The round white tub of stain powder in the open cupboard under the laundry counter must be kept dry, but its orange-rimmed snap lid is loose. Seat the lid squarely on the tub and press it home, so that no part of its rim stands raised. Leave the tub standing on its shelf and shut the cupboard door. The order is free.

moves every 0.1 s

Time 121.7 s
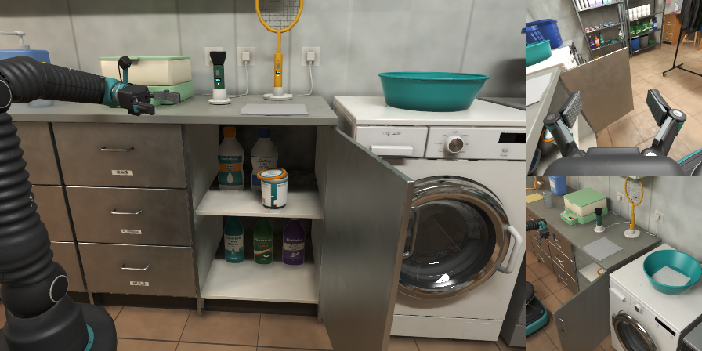C521 R437534471592512462461516409096e374520397

R500500500500500500476
R502504503500498501500
R504510507499495502460
R508519512498491503460
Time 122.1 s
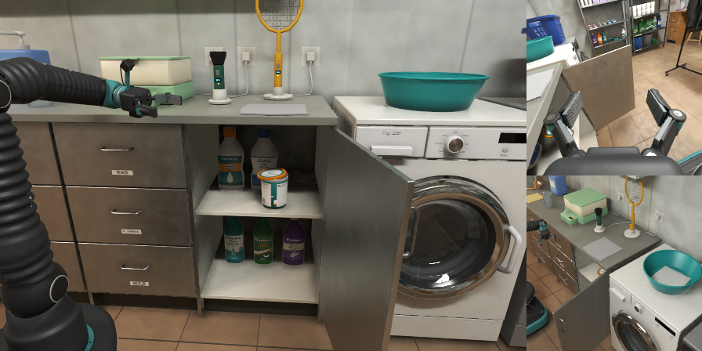C521 R437536473593513465464515408096e374520397

R512528518497486504460
R514534521497484505460
R515536523497483506460
R515537524497482506460
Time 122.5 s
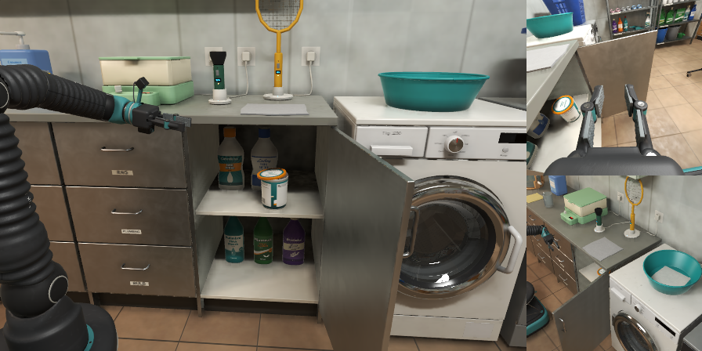C521 R444552482598518488486508401028e374520396

R515537524497481506466
R514537523497481506500
R514537524497481506500
R514537524497481506500
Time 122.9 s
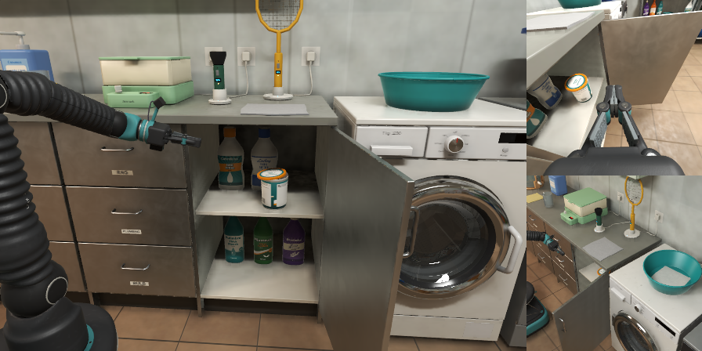C521 R449565491596525509509504400000e374520397

R515537524496481506500
R514537524496481506500
R514537524497481506500
R514537523497482506500
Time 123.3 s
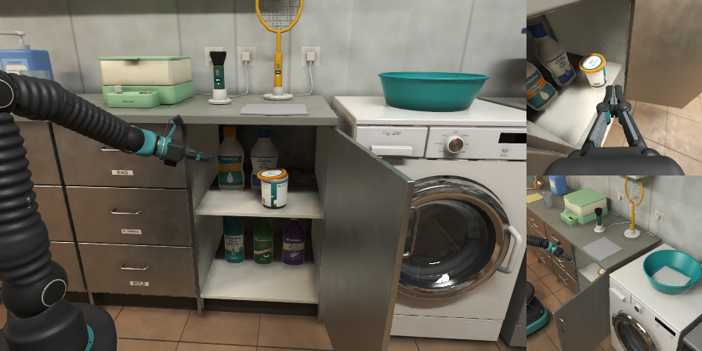C521 R455581502588534532534500406000e374520401

R515537524497482506500
R519536527497482506500
R525533531497483506500
R530528533497487505500
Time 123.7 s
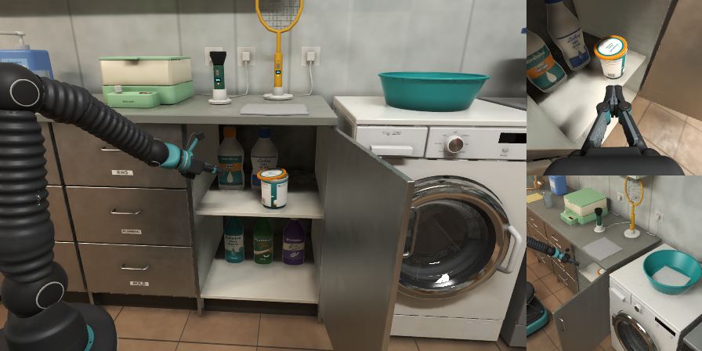C521 R465597515573543552558500419000e380520412

R533520533498491503500
R531512528500494501500
R525506521
R515502513500499500500
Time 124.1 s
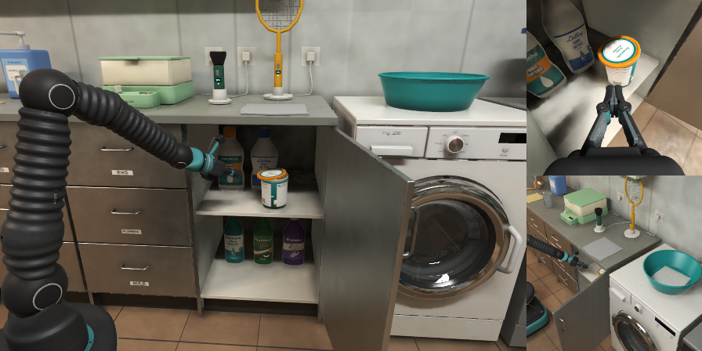C521 R477602525569545557564500423000e390524424

R506500506
hold
hold
R503503509500499500500
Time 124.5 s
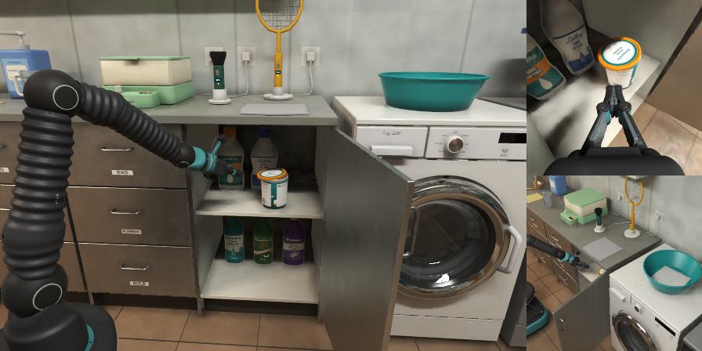C521 R477602526569546557564500423000e392524426

R506508519500498500500
R509514532500497500500
R511516539501496500500
R513516538500496500500
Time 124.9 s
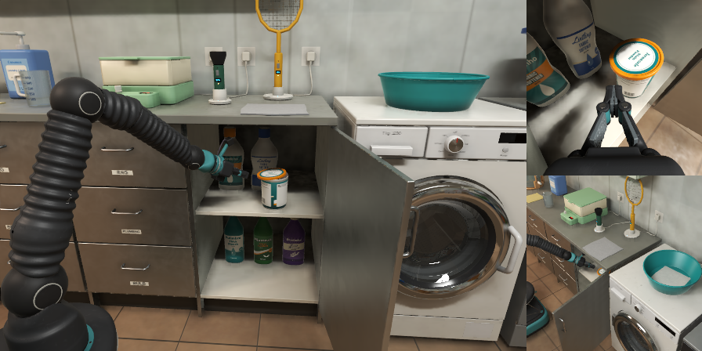C521 R482608540566546560568500426000e398528436

R514512531500497500500
R513505518
R513500506
R511496500
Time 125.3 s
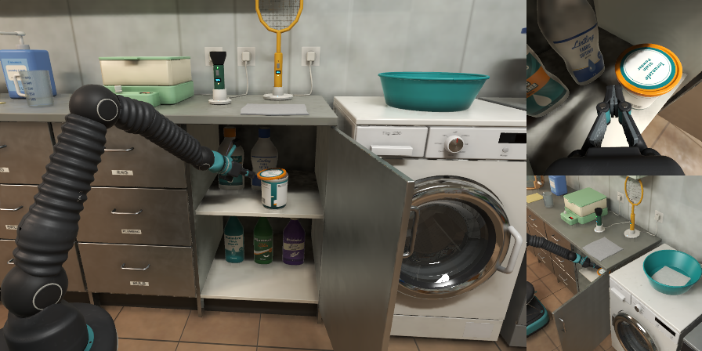C521 R487610547565546561569500427000e403533443

R508497499
R507496499
R507497499
R507498500
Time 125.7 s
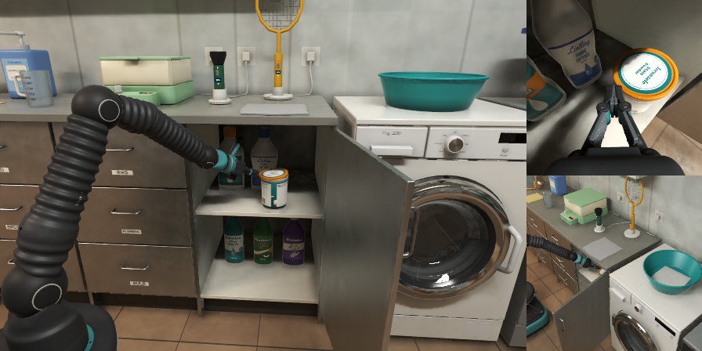C521 R490609546565546561569500428000e404533443

R507498500
hold
hold
R497497500
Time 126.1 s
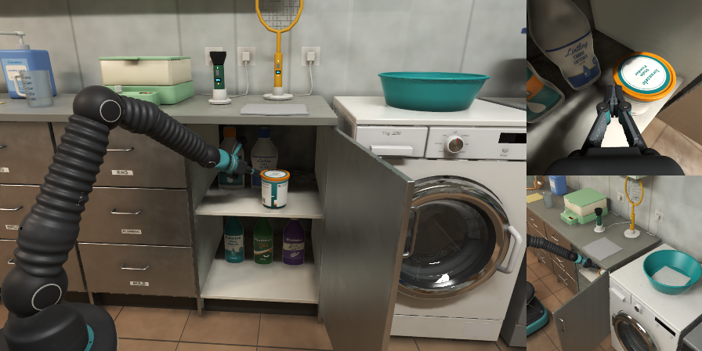C521 R491608546564546561569500428000e405534443

R495492500
R497485500
R503481500
R514485499500502500500
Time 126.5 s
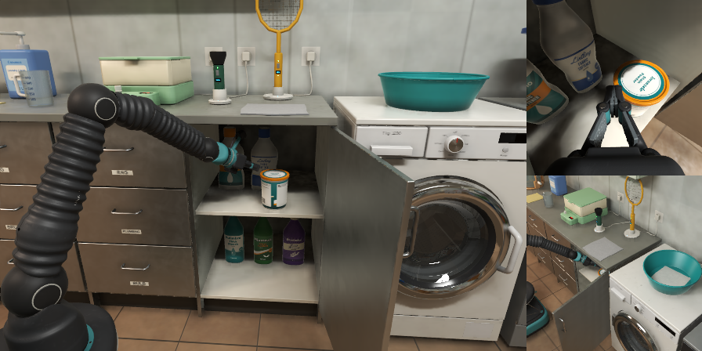C521 R492602546565545561569500427000e403532441

R525494498500504500500
R531500497500506500500
R532500497500506500500
R527501497500505500500
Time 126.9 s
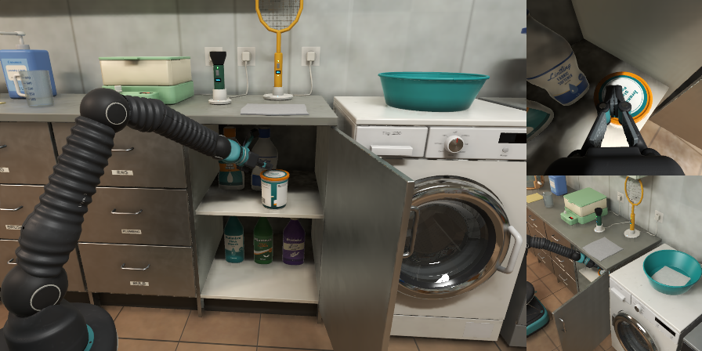C521 R504602545569546556563500422000e408535444

R521500498500504500500
R512500499
R504499500
hold
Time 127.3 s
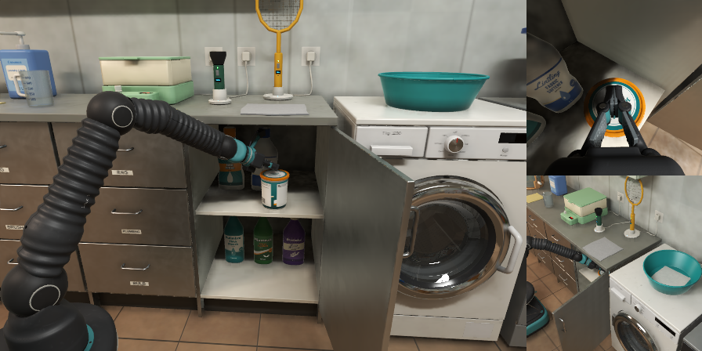C521 R509602545571546554561500420000e411537445

hold
hold
R500504500
R499509500
R499510500
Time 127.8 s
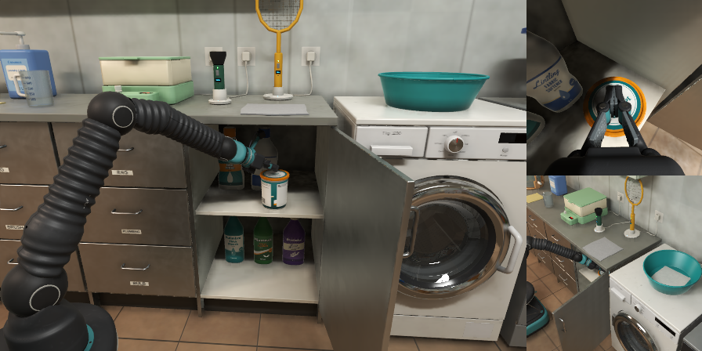C521 R508604545571546554561500420000e411537446

R500508500
R500508500
R500511500500500500500
R500514500
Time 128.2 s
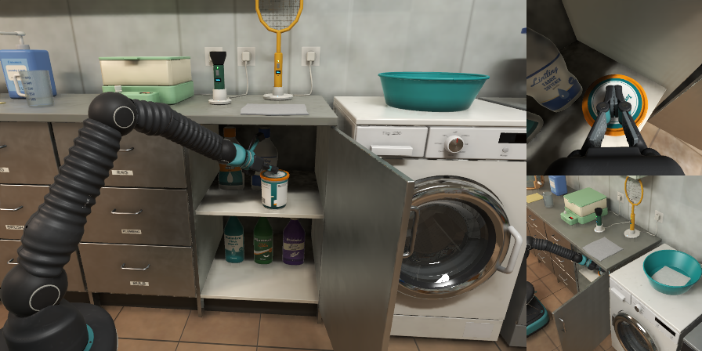C521 R508605545571545554561500420000e412537446

R500515500
R501515500
hold
hold
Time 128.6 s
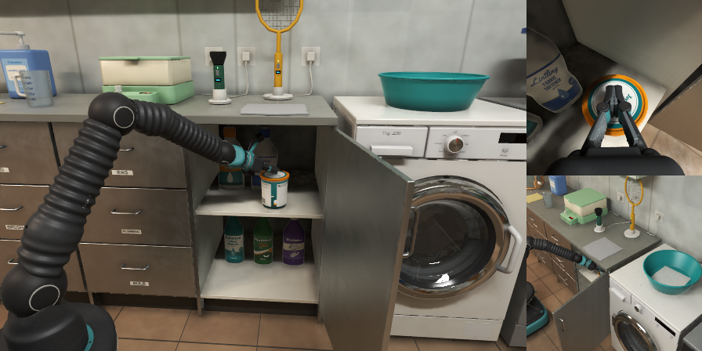C521 R508605545572543555561500420000e412538446

R501506500
R501498497498501502500
R505493484500505500500
R509490468501511498500
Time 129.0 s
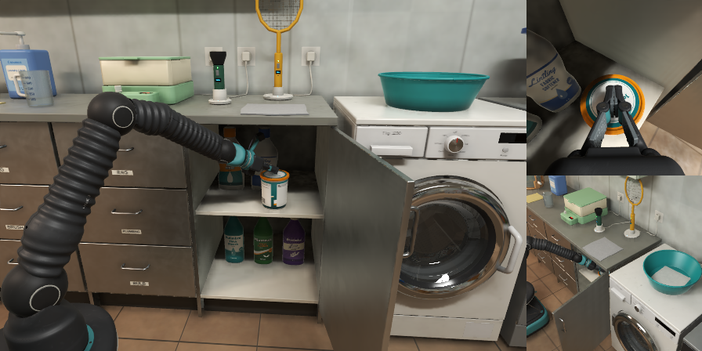C521 R508604544572545553560500420000e411537445

R512494455502515497500
R514499448502518496500
R516498446503519497500
R518492447504519499500
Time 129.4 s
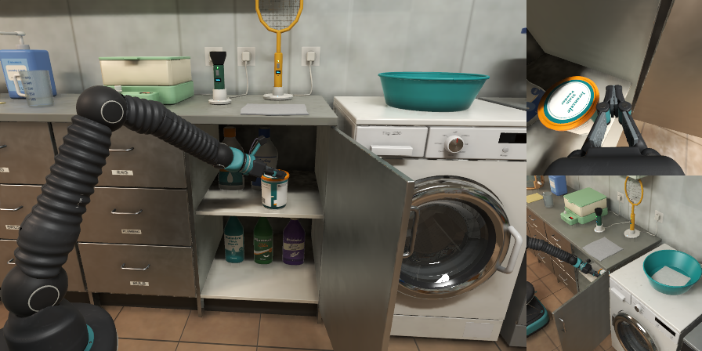C521 R515602522585539535537501407000e409533439

R520484450506519501500
R522476453507518502500
R522469458509517504500
R523464462510515506500
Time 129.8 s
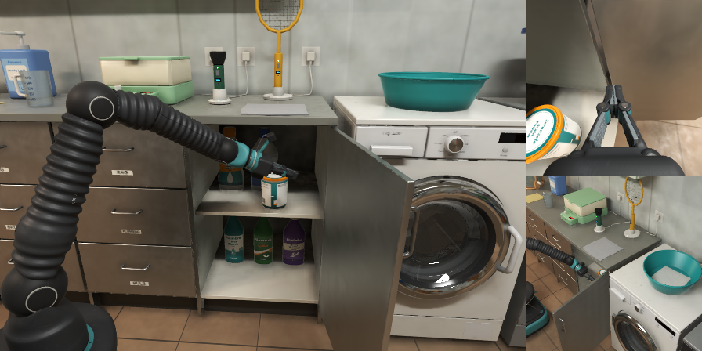C521 R524593502590539517513512402000e407530432

R523463464510514507500
R523462465510514507500
R523462466511515506500
R523461467511514506500
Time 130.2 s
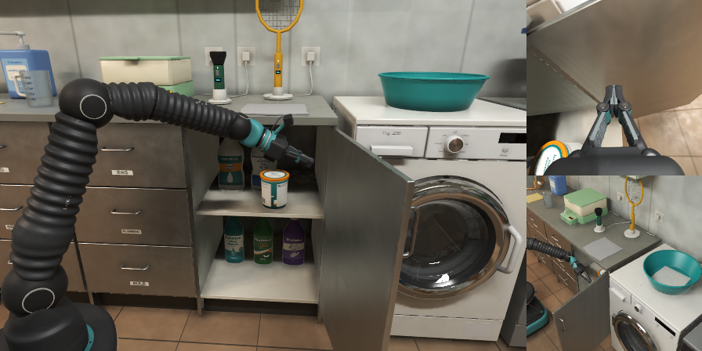C521 R534577487588547505491528404000e408528427

R522462466511514506500
R522462466510514506500
R523463466510514506500
R524463466511514506500
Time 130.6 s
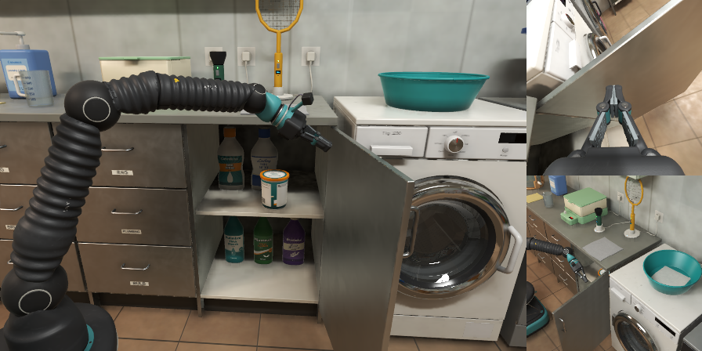C521 R543561473583555496469540414000e413530425

R527465466512512506500
R531470468513509506500
R538478470514504504500
R544486472516499502500
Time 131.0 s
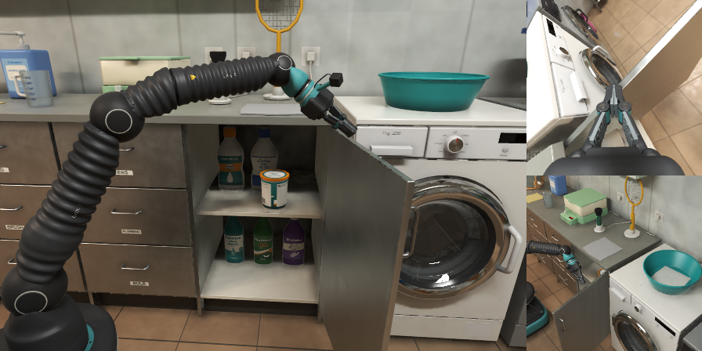C521 R554549461578563495455550426000e426536424

R548495475517496501500
R546503479516494501500
R534518485511495505500
R519529491505497508500
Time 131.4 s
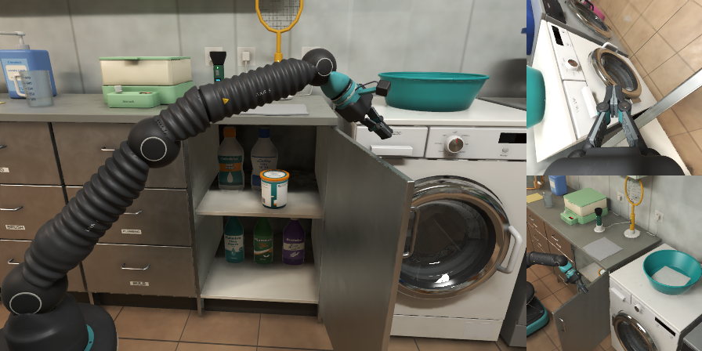C521 R574550450574566515456564437000e445549419

R508532497501498509500
R501525499499499507500
R499515500499500504500
hold
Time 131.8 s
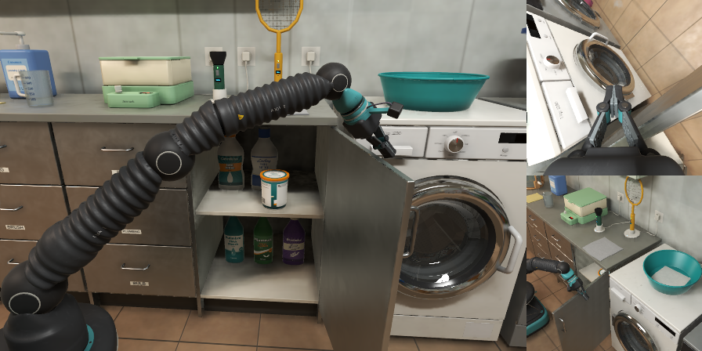C521 R576560449567573517451559436000e450554419

hold
hold
R494500499
R487500498
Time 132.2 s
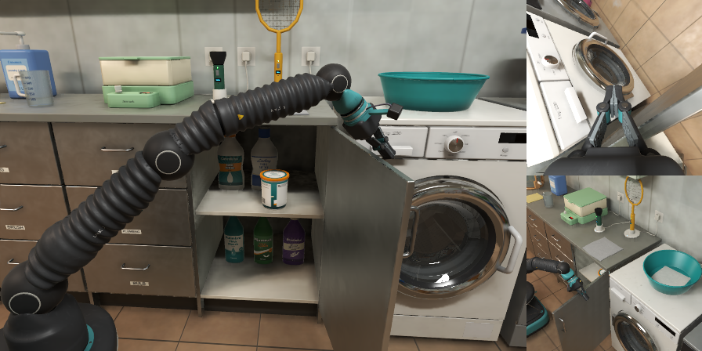C521 R575561449566573516451559436000e449553419

R481498497500499500500
R479500497500498501500
R474501497499497503500
R467502497498496504500
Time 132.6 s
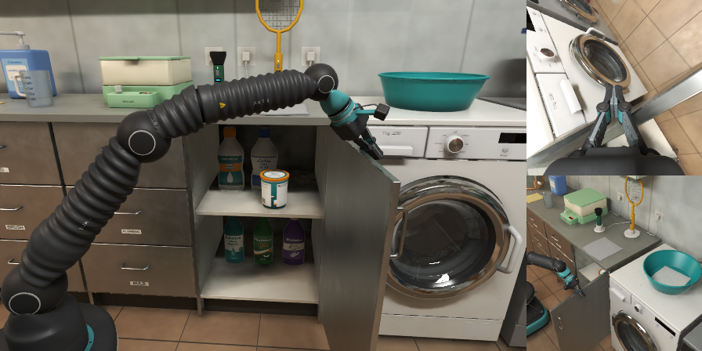C521 R566561448565574518451558435000e438542416

R459503499498494507500
R452505501497492510500
R447506505496491511500
R445506510496490511500
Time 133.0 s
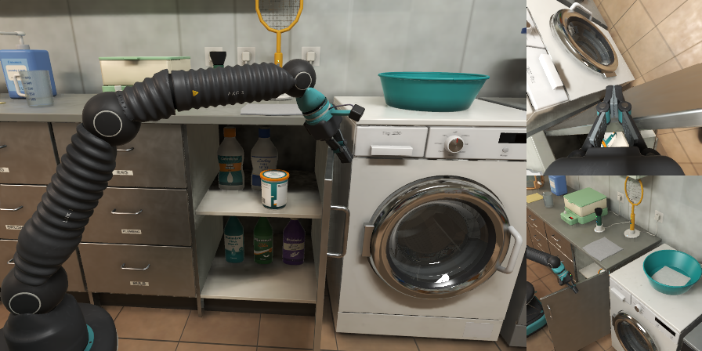C521 R550563448556581520452551429000e424533413

R446505516496489510500
R448505520497488508500
R451503524498487505500
R455501526499487502500
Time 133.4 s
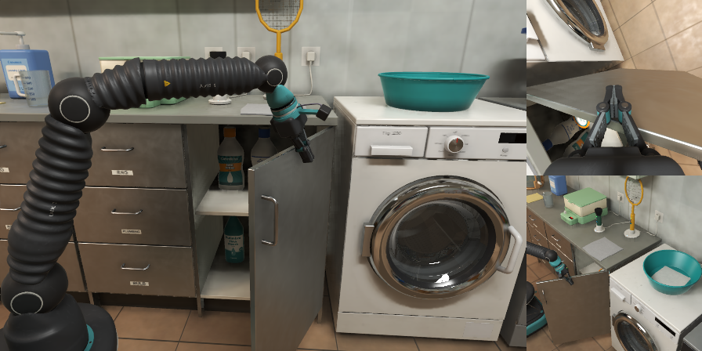C521 R525565456541588525461542418000e410526412

R460502527501487499500
R464503528503488497500
R468505529504488496500
R471506531505489496500
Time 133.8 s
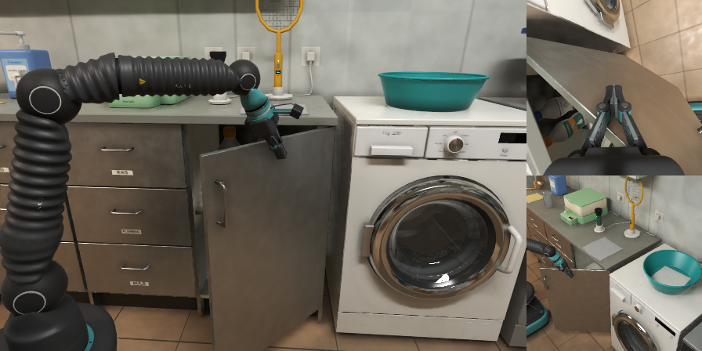C521 R509567468540585534478545414000e398523411

R475507531505490495500
R478508530506490495500
R480508529506490495500
R483508529506491495500
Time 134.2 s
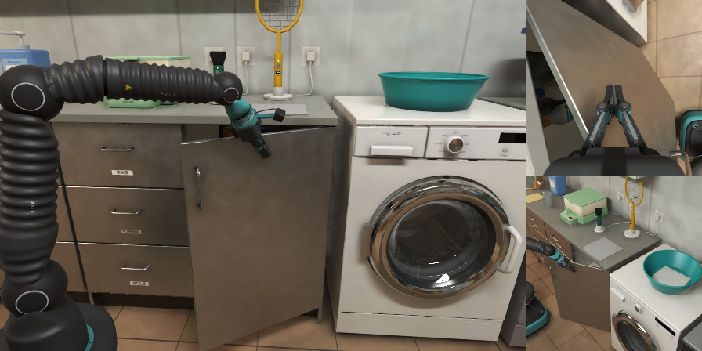C521 R499570481540579547494553415000e391521409

R485508529506492496500
R487508527505493497500
R489506526505494497500
R491505526505495497500
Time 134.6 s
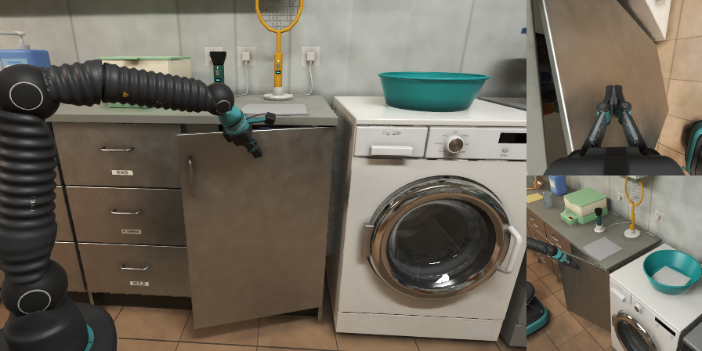C521 R494573493539573556506559419000e389521410

R492505524504495498500
R493505523503496498500
R495504521503496498500
R496503521503497499500
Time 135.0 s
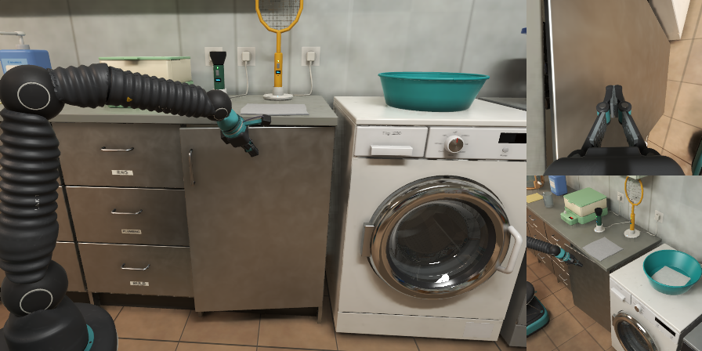C521 R491575503537569562513562423000e391522412

R497502518502497499500
R497501517
R498501515501498500500
R499501514
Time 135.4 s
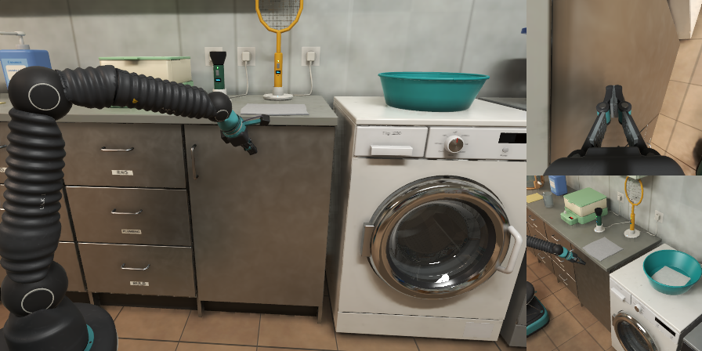C521 R490576509536568564515564424000e393522415

R499500512501499500500
R499500510
R500500507500499500500
R500500506
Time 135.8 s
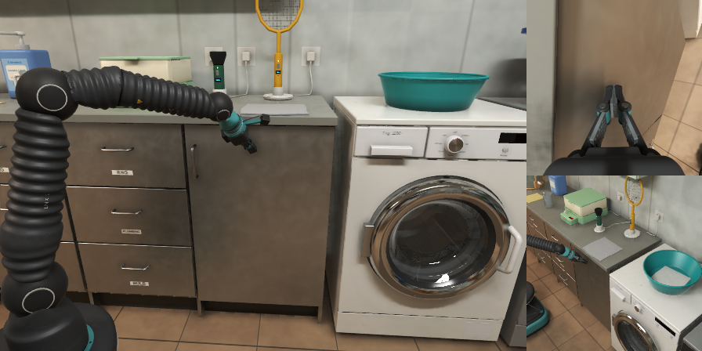C521 R489576515535567565516564425000e395523417

R500500505
R500500505
hold
hold
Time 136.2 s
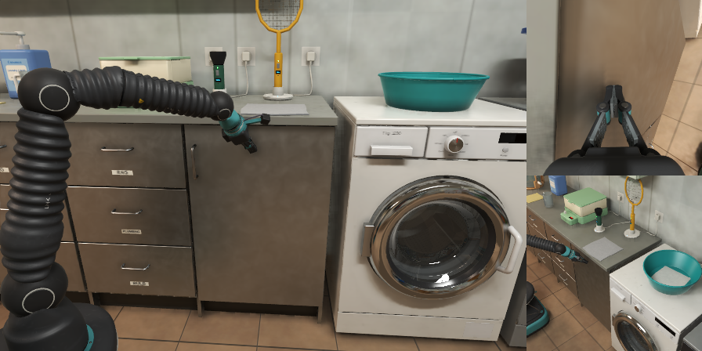C521 R489576515535568565517564425000e395523418

R500500495502501501500
R499499485502503502531
R498495469503505504500
R497491458503505505540
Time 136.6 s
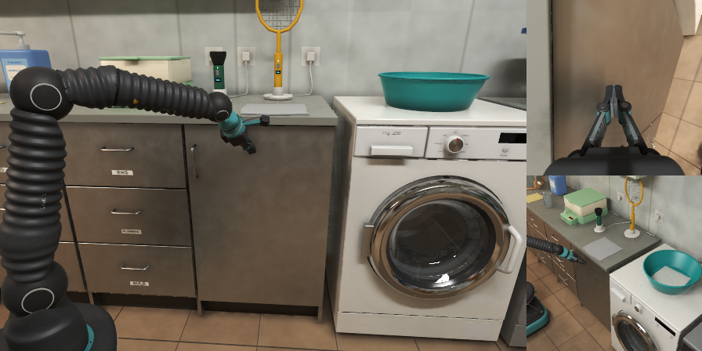C521 R489575509535567566512566426000e392522414

R497486454503505505540
R497485458502505505540
R498487468501504504540
R499492479501503503540
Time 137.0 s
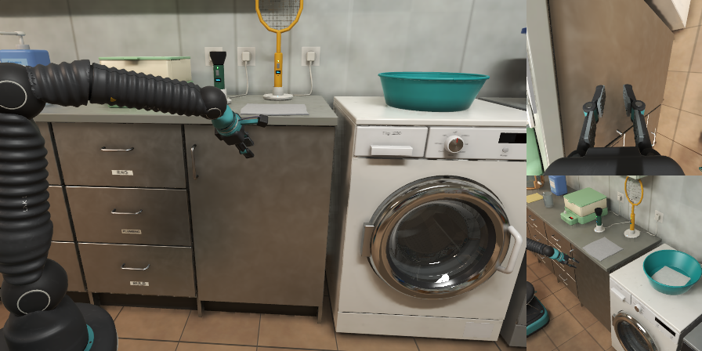C521 R488570492535567566503570428039e384520406

R500496489500501502540
R500498496500500501538
hold
hold
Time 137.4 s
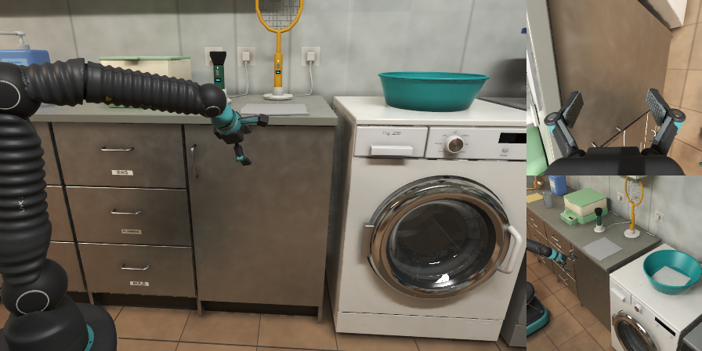C521 R488568489534567566501570429095e383520406

hold
hold
hold
hold
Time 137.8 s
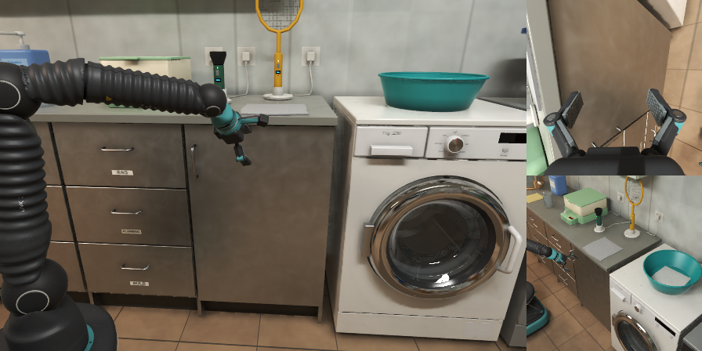C521 R488569489534567566501570429096e383520406

hold
hold
hold
hold
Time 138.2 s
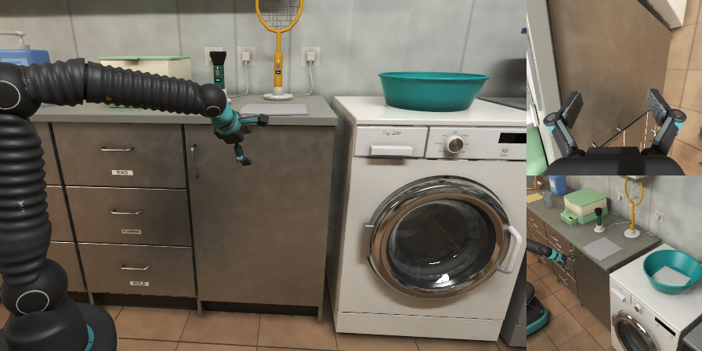C521 R488569489534567566501570429096e383520406

done
